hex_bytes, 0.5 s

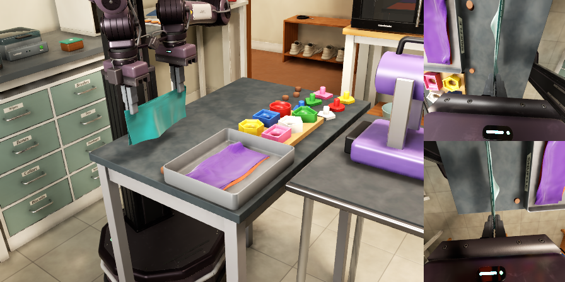R -220 414 1021, 1 100 0, 79 -1 -62, 4. L -112 413 1158, 1 100 -1, -79 1 62, 4. Base. Camera 570, -2 45 89, 100 5 0

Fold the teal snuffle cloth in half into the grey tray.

817B4879879B7FB800F197E84BD7978557FC800F17800800800
